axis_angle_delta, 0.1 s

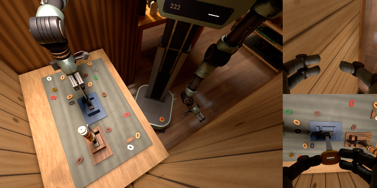R 392 -397 1049, 9 4 -100, 64 76 9, 29, tips 0 -23 129, 12 23 130, -12 24 130. L 201 331 629, 18 71 -69, -77 -33 -54, 33, tips 0 26 130, 12 -24 131, -12 -24 131. Base. Camera 646 -92 1547, -49 -4 -87, -24 97 9

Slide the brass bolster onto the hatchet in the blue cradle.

right position: 0.0 0.1 -0.5; rotation: 0.99 0.09 -0.09 0.1; gripper: 1.4; thumb: 0.0 1.5 -0.6; index: 0.0 -1.5 -0.8; middle: 0.0 -1.5 -0.9
left position: 0.0 0.0 0.0; gripper: 3.2; thumb: 0.0 0.0 0.0; index: 0.0 0.0 0.0; middle: 0.0 0.0 0.0
base: 0.0 0.0 0.0
